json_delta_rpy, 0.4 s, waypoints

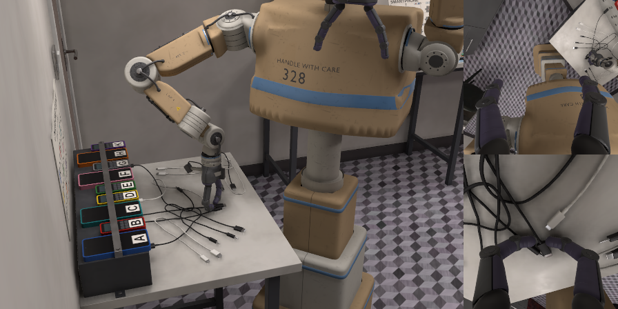R 174 -284 0, 5 4 -100, -99 -13 -5, 14, tips 0 -16 130, 0 15 131. L 255 124 559, 0 0 -100, 0 -100 0, 126, tips 0 75 146, 0 -74 147. Base. Camera 1381 441 870, -79 -43 -44, -47 88 -2

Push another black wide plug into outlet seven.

{"right": {"position": {"x": -0.3, "y": 0.7, "z": -0.4}, "rotation": {"roll": 0.1, "pitch": 0.0, "yaw": 0.0}, "grip": 0.03, "thumb": {"thumb_x": 0.0, "thumb_y": 5.0, "thumb_z": 0.0}, "index": {"index_x": 0.0, "index_y": -5.0, "index_z": 0.0}}, "left": {"position": {"x": -0.1, "y": -0.2, "z": -0.1}}}
